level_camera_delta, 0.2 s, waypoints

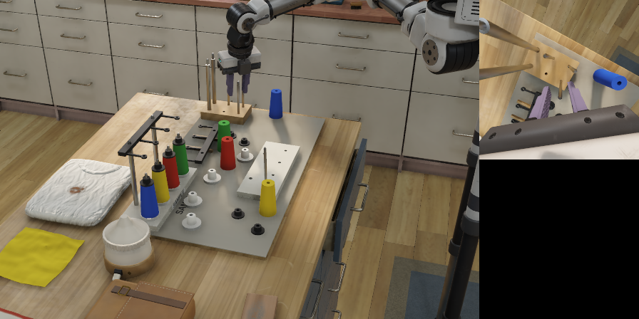R -15 786 1661, -6 99 16, 93 0 38, 33. Base. Camera 897, -1 52 85, 100 1 0

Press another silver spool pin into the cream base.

R500508500500500500500 B500500501
